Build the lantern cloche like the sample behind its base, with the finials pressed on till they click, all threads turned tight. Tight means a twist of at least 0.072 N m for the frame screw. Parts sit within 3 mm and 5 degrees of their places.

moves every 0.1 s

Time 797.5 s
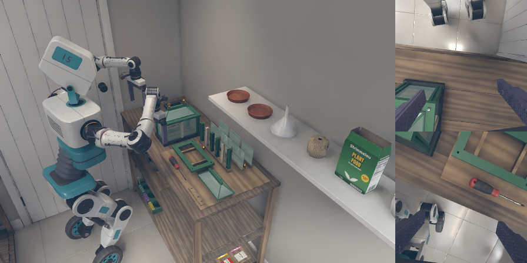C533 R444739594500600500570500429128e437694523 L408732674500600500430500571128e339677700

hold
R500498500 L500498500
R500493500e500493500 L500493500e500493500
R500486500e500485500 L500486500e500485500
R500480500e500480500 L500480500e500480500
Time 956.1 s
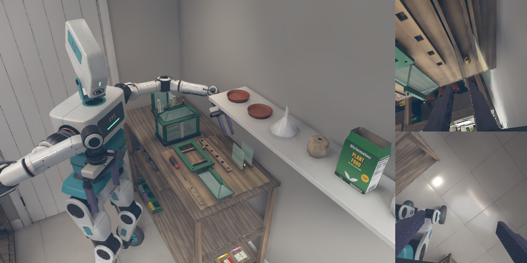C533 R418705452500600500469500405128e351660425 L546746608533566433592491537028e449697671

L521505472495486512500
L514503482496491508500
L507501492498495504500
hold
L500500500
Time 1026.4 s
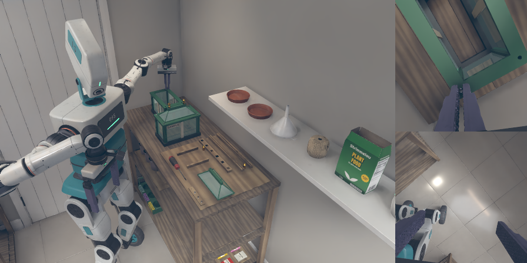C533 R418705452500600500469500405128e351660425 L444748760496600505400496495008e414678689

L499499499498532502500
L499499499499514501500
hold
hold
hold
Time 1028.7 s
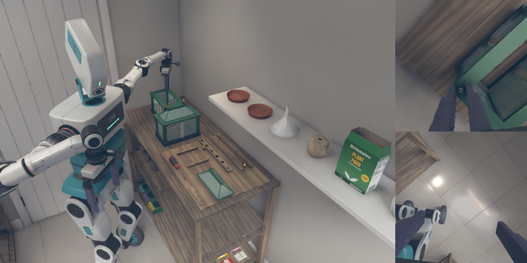C533 R418705452500600500469500405128e351660425 L443748760496600504499504400018e415679689

L501500500503444497500
L500499500503444497500
L499499500502444498500
L501500500502444497500
L501501499502444497500e496502502
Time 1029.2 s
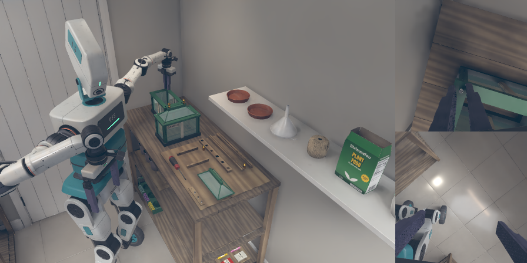C533 R418705452500600500469500405128e351660425 L444748760497600504587505451018e413677689

L500500500502444497500
L500500500502444498500
L500500500502443498500
L501500500502443497500
L500499500502444498500
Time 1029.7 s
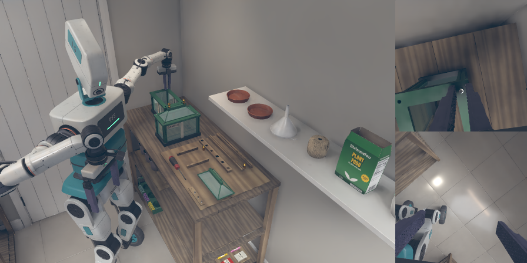C533 R418705452500600500469500405128e351660425 L444747760497600504585500553018e413677689

L500500500502444498500
L501500500502444498500
L500500500502444498500
L500500500502444497500
L499500501503444497500
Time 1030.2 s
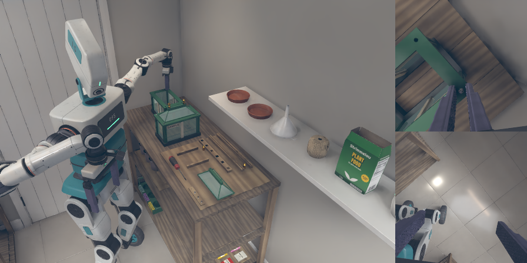C533 R418705452500600500469500405128e351660425 L444747760496600505495495600018e414677689

L500500500502446498500e499503499
L500500500502450498482
L501500500501468498500
L499500500500487500500
hold
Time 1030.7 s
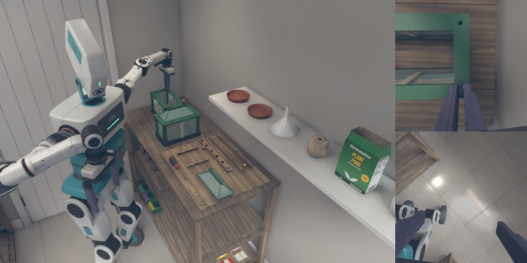C533 R418705452500600500469500405128e351660425 L444747760496600504439494579008e414678689

L501500500500499500500
hold
L500500500
hold
hold
L500500500499524501500
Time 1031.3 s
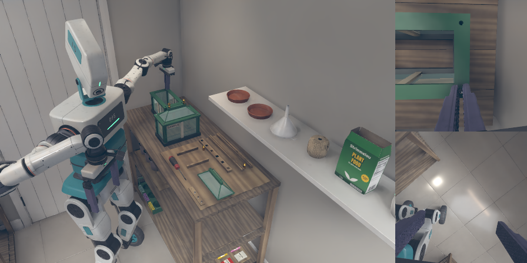C533 R418705452500600500469500405128e351660425 L444747760496600504442494582008e415678689

L500500500498547502500
L500500499498555502500
L500500499498556502500
L500500500498556503500
L500500500498556503500
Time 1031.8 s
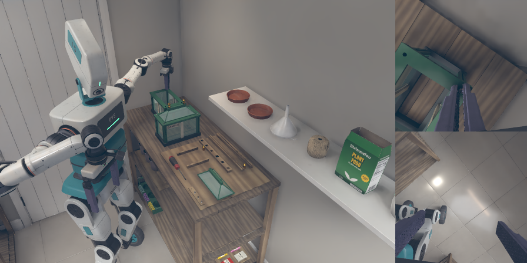C533 R418705452500600500469500405128e351660425 L444747760496600505542497591008e413677689

L500500499498556503500
L500500499498556502500
L499500499497556502500
L499500500497556503500
L499500500498556503500e500504500
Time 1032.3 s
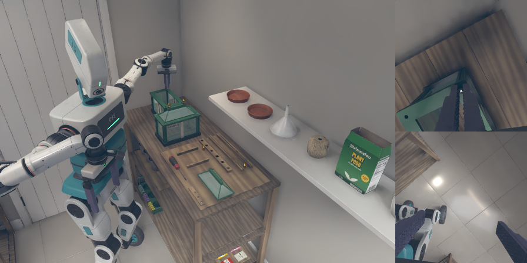C533 R418705452500600500469500405128e351660425 L444747760497600504600503508008e413677689

L499500499498556503500
L499500499498556503500
L499500500498556503500
L500500500498556503500
L500500500498556503500
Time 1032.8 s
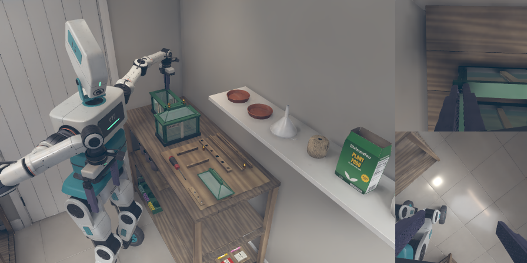C533 R418705452500600500469500405128e351660425 L443747760496600504555506417008e413678689

L500500500498556503500
L500500501498556503500
L500500501497556502500
L500500500497556502500
L500500500498556503500
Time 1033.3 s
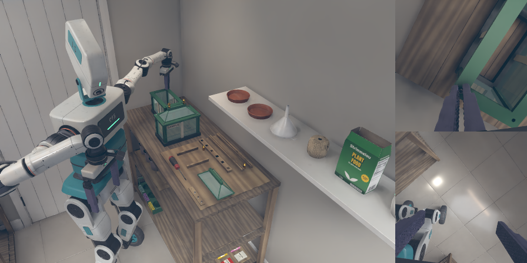C533 R418705452500600500469500405128e351660425 L444748760497600504454502411008e415679689

L499500500498557503500
L499500500498556503500
L500500499498556503500
L500500500498555503500e499503500
L500500500498550502510
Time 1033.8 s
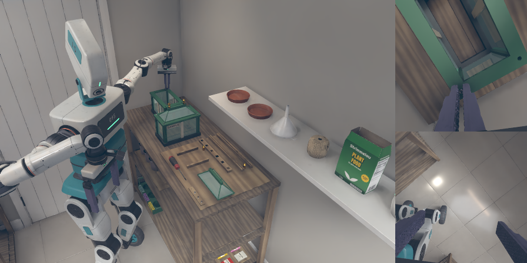C533 R418705452500600500469500405128e351660425 L444748760497600504400497495008e414679689

L500500500499532502500
L499500500500513501500
hold
hold
hold
hold
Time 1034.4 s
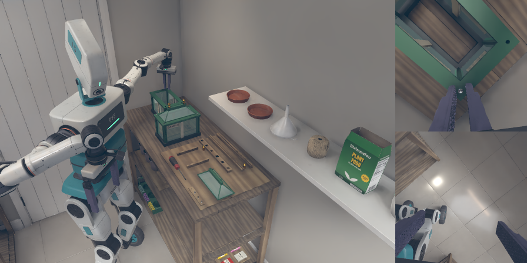C533 R418705452500600500469500405128e351660425 L444748760496600505401496515018e413679689

hold
hold
L500500500501477499500
L500500500501453498500
L500500500502445498500
L500500500502445498500
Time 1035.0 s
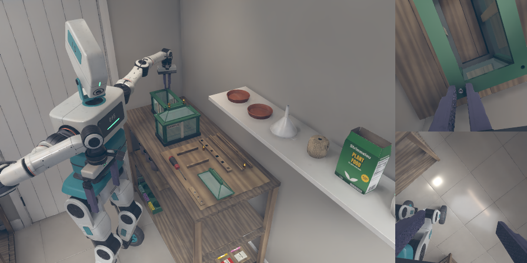C533 R418705452500600500469500405128e351660425 L444748760496600504408498461018e415679689

L499499500502444497500
L500500499502444497500
L500500500502444498500
L500500500502444498500e497503500
L500500500502444497500
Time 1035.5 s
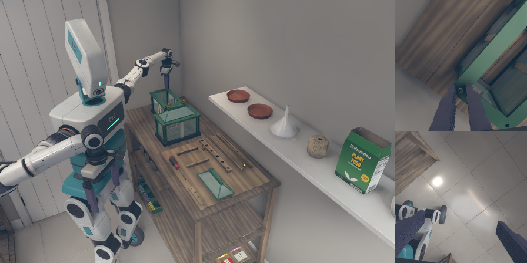C533 R418705452500600500469500405128e351660425 L443747760496600504488503401018e414679689

L500500500503444497500
L499500500503444498500
L500500500502444497500
L501500500502444497500
L501500499502444498500
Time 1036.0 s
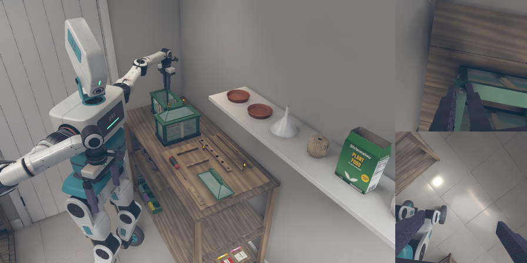C533 R418705452500600500469500405128e351659425 L443748760497600504581505442018e413678689

L500500500502445498500
L501500500502445497500
L500500500502444497500
L500500500502444498500
L500499500502444498500
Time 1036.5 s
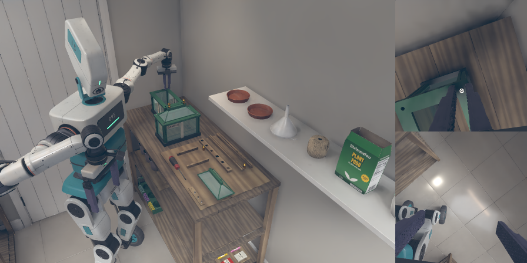C533 R418705452500600500469500405128e351659425 L443747760496600504591501542018e413677689

L501500500502444497500
L500500501503444498500e500503500
L500500500502444498500
L501500499502444497500
L500500500502445497500
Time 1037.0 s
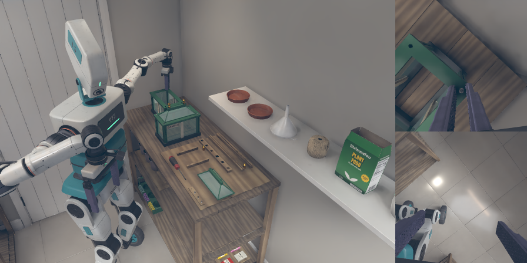C533 R418705452500600500469500405128e351660425 L444747760496600505508496600018e413677689

L499500501502446498500
L500500500502450498482
L500500500501468499500
L499500500500487499500
hold
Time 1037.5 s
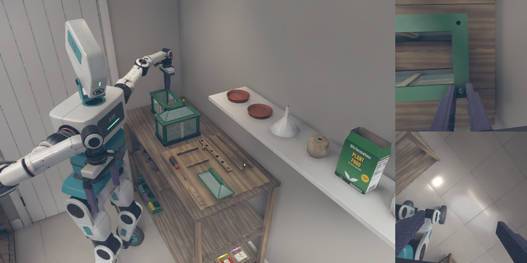C533 R418705452500600500469500405128e351660425 L444747760496600504441494581018e414677689

hold
hold
hold
hold
L500499500499523501500
L500499500499547502500
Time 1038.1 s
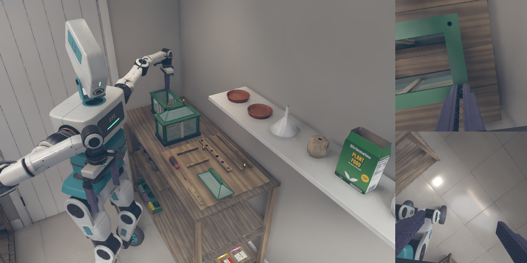C533 R418705452500600500469500405128e351660425 L444748760496600504462495592008e414677689

L500499500498555503500
L500499499498555503500
L500500499498556503500
L499500499498556502500
L500500499498556502500
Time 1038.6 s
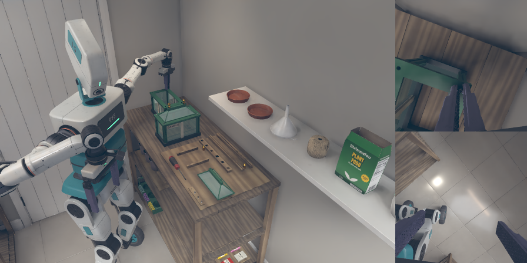C533 R418705452500600500469500405128e351660425 L444748760497600505562498579008e413677689

L500500500498556503500e499504500
L499500500498555503500
L499500499497555503500
L499500499498556503500
L500500500498556503500
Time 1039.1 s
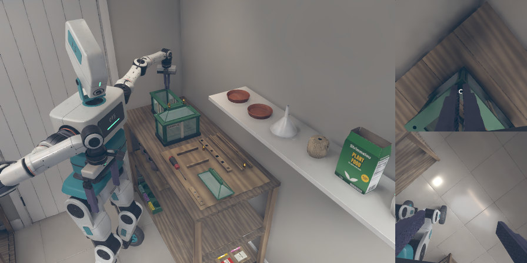C533 R418705452500600500469500405128e351660425 L444748760497600505599504485008e412677689

L499500500498556503500
L500500500497556503500
L499500500498556503500
L500500500498556503500
L499500500498556502500
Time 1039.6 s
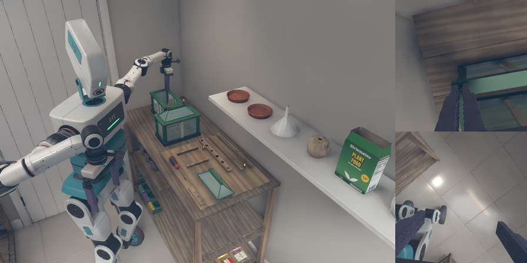C533 R418705452500600500469500405128e351660425 L443748760496600504535505407008e413678689

L500500500498555502500
L500500500498556503500
L500500500498556503500
L500500500498556503500
L500500501498556503500
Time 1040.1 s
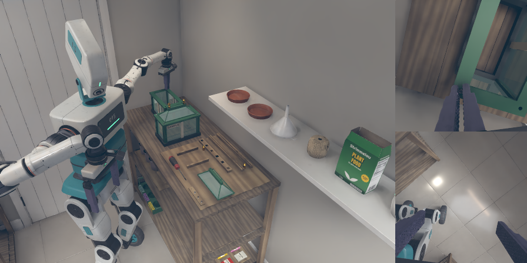C533 R418705452500600500469500405128e351660425 L443748760496600504436501423007e413678689

L500500501498556503500e504506501
L500500500498555503500
L500500500498554503500
L499500500498550503511
L500500499498532502500
